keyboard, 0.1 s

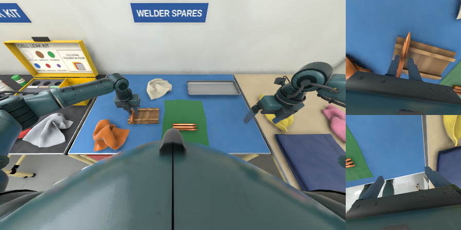R 362 396 258, 0 100 0, 100 0 -1, 110. L -222 518 389, 1 100 1, 100 -1 6, 25. Base. Head 0 54. Camera 1349, 0 81 58, 100 0 0

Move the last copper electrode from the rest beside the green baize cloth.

L> x24
